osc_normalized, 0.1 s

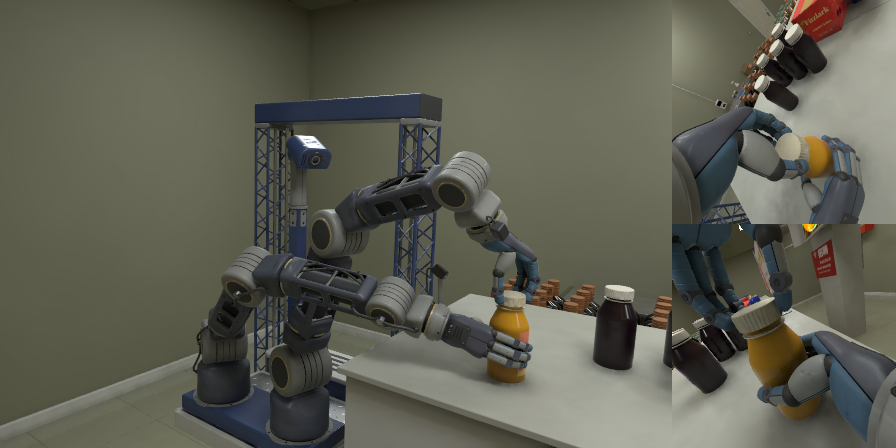R 221 623 1493, -76 57 -33, 60 80 0, 49, tips 13 9 104, 17 69 105, 3 72 105, -10 74 102. L 233 621 1577, 0 0 -100, 83 -55 0, 38, tips 13 -13 104, 18 -63 105, 3 -65 105, -11 -59 102. Camera 1045 847 1794, -80 -59 -13, -59 80 2

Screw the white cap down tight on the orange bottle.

[0.000, 0.000, 0.000, 0.000, 0.000, 0.000, 0.14, 0.000, 0.000, 0.000, 0.000, 0.000, 0.000, 0.000, 0.000, 0.000, 0.000, 0.000, 0.000, -0.001, 0.000, -0.002, -0.001, 0.003, -0.158, 0.45, -0.001, 0.023, 0.012, -0.002, -0.009, 0.005, 0.000, 0.000, 0.000, 0.003, 0.012, -0.003]
